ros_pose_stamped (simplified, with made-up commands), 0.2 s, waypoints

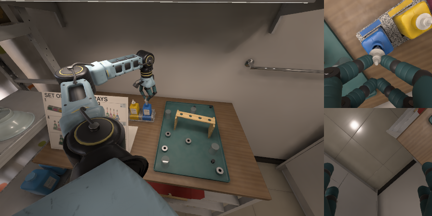R 536 -188 354, 0 0 -100, 0 100 0, 112, tips 19 -66 131, 19 66 131, -19 66 131, -19 -66 131. L 368 587 158, -2 -2 -100, -27 96 -2, 6, tips 18 10 130, 19 -13 130, -19 -7 131, -19 4 131. Base. Head 55 43. Camera 101 70 607, 42 60 -68, 82 -58 0
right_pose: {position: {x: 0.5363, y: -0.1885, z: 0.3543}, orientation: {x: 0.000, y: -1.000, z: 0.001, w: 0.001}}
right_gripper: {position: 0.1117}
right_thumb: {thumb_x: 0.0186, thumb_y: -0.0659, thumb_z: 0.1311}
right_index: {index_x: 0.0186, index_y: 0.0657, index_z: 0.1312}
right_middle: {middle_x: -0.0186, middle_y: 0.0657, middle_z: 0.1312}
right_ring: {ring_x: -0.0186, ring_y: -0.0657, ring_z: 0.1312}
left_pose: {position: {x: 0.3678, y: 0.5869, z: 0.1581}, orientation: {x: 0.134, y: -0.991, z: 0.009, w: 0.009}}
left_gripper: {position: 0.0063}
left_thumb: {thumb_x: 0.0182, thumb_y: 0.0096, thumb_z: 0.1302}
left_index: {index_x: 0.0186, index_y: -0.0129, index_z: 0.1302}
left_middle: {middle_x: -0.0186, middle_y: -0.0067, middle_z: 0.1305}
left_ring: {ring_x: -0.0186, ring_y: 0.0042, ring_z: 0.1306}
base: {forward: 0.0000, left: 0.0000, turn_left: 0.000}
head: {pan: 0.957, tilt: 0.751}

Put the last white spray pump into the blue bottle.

right_pose: {position: {x: 0.5362, y: -0.1886, z: 0.3543}, orientation: {x: 0.000, y: -1.000, z: 0.001, w: 0.001}}
left_pose: {position: {x: 0.3674, y: 0.5866, z: 0.1417}, orientation: {x: 0.134, y: -0.991, z: 0.009, w: 0.007}}
left_gripper: {position: 0.0000}
left_thumb: {thumb_x: 0.0182, thumb_y: 0.0011, thumb_z: 0.1266}
left_index: {index_x: 0.0186, index_y: 0.0009, index_z: 0.1248}
left_middle: {middle_x: -0.0186, middle_y: 0.0083, middle_z: 0.1231}
left_ring: {ring_x: -0.0186, ring_y: -0.0111, ring_z: 0.1231}
base: {forward: 0.0000, left: 0.0001, turn_left: 0.000}
